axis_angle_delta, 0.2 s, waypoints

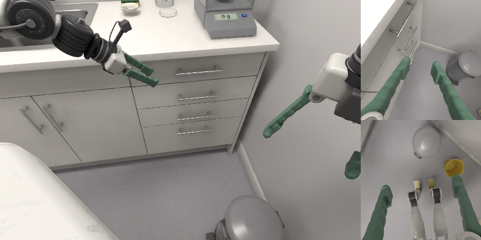R 512 -26 991, 0 0 -100, 0 -100 0, 124. L 596 448 893, 63 -34 -70, -53 -85 -7, 45. Camera 223 46 1280, 53 39 -75, 59 -80 0

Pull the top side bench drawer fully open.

right position: 0.0 0.0 0.0
left position: 0.8 -1.3 -2.6; rotation: 0.31 -0.94 -0.12 12.7
